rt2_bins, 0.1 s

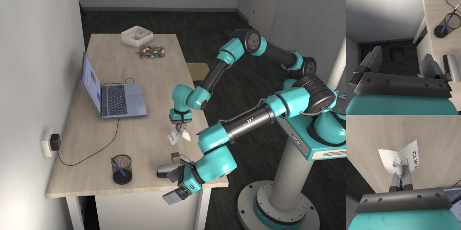R 736 36 94, 4 -3 -100, 100 9 3, 3. L 860 492 210, 76 -14 -64, -27 -95 -12, 94. Camera 1002 1141 965, -17 -80 -57, -98 17 4

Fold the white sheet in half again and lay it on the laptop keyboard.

0 128 122 127 121 117 111 241 128 128 128 128 128 128 0
